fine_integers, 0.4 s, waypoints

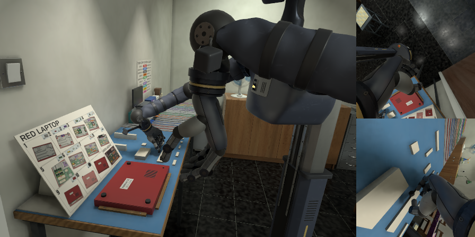R 452 -349 20, -53 38 -76, -23 -92 -31, 16, tips 17 25 106, 17 69 107, 6 44 74, -10 40 66, -21 39 60. L 444 380 331, 62 -16 -77, 74 -21 64, 31, tips 15 -24 124, 21 -70 125, 4 -69 125, -12 -69 122, -28 -72 110. Base. Camera 484 724 522, -11 -95 -29, -99 10 4
45231,-34911,1970,-26365,1786,8364,1594,1702,2518,10628,1712,6873,10737,644,4352,7421,-971,4018,6581,-2130,3886,5969,44399,38009,33082,20145,15358,5681,3052,1472,-2377,12414,2122,-6954,12535,430,-6905,12514,-1210,-6940,12193,-2777,-7184,10958,0,0,0

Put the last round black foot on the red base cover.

45276,-34899,1272,-25558,1814,9541,1609,1693,2499,10635,1717,6849,10730,628,4311,7428,-1026,4017,6599,-2112,3887,5939,44387,37999,33094,20142,15356,5682,3076,1460,-2368,12415,2126,-6960,12533,433,-6899,12518,-1269,-6884,12166,-2812,-7136,10893,-2,-2,1
